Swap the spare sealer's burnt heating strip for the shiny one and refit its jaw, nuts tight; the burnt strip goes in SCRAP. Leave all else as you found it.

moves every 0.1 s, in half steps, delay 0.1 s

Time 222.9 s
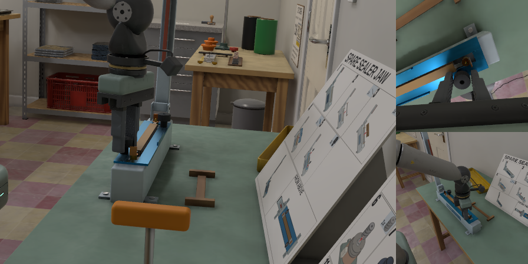C513 R477571509500600500459500409026e398471530

hold
R500504500500506502500
R500504500500536502500
R500504500500570500500
R500504500500586500500
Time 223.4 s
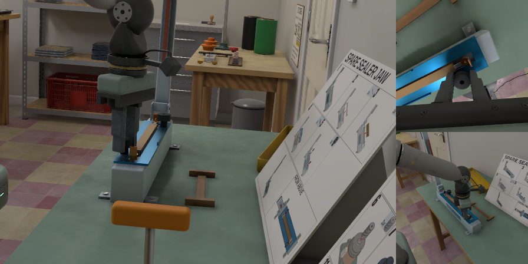C513 R476571509500600500444500417026e398471530

R500504498500588500500
R502504498498590500500
R503504495498590500500
R503504493500590500500
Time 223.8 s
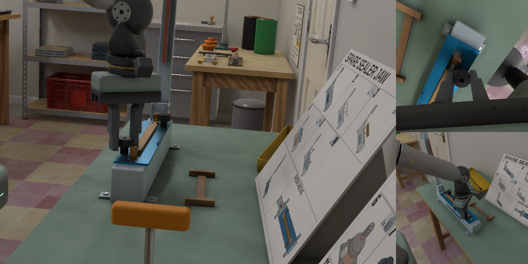C513 R476571510500600500406500467026e398471530

R501504494500584500500
R501504494498554500500
R499504494498524500500
hold
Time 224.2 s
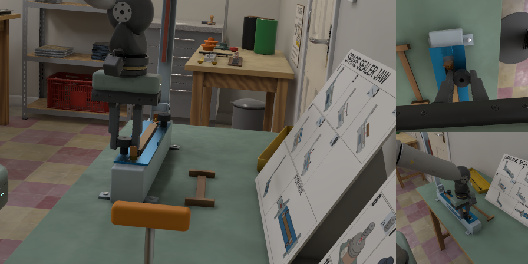C513 R477571510500600500401500510026e399471530

R498504492
R500500500500500500500
hold
hold
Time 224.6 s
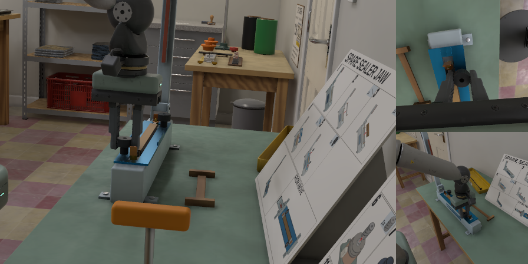C513 R477571510500600500401500512026e398471531

hold
R500500498500500500510
R500500498500500500506
hold
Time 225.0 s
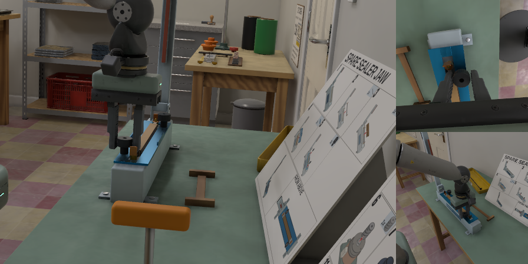C513 R476571510500600500401500512032e398471531

hold
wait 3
R500482498498504500500
R499464496
R499454496500502500500
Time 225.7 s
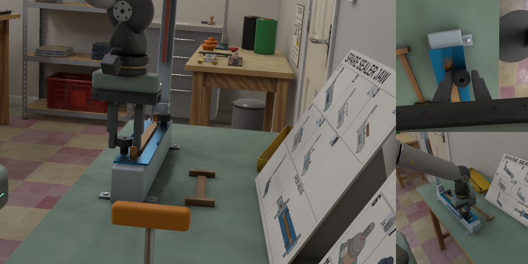C513 R477569510500600500401500513032e398471531

R500450498500502502529
R501438504
R502426508500500500500
R500414510
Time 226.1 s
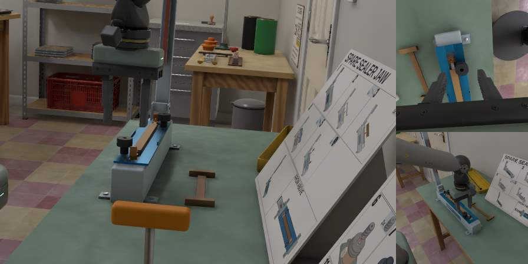C513 R477556510500600500401500515061e392470532

R500410512
R502426512
R502452508
R501478504
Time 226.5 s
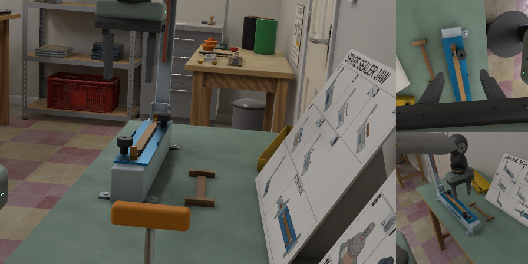C513 R477538512500600499401500515061e389469533

hold
R500500500
hold
hold
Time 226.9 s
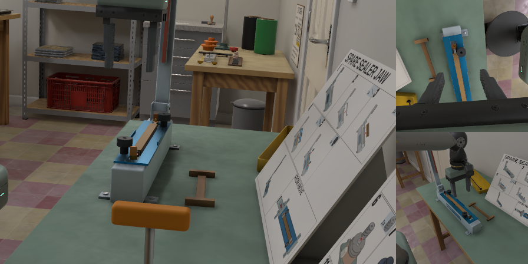C513 R477536512500600500401500515061e389469533

hold
hold
hold
hold
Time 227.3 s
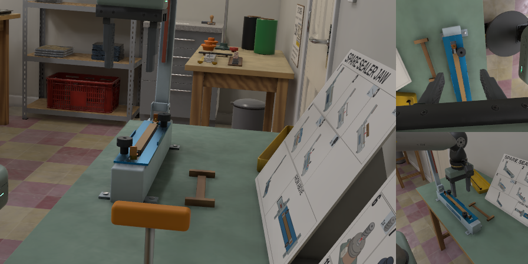C513 R477536512500600500401500515061e389469533

hold
hold
hold
hold
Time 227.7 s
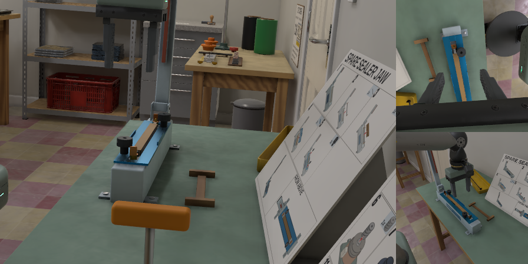C513 R477536512500600500401500515061e389469533

done
